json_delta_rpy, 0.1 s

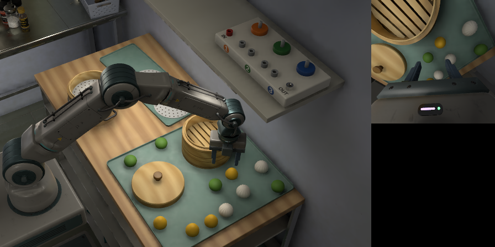R 632 -213 127, 0 1 -100, 79 -61 -1, 62. Base. Camera -55 -1014 1442, 37 56 -74, 85 -53 2

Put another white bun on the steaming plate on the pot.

{"arm": {"position": {"x": 8.0, "y": -18.1, "z": -12.7}}}
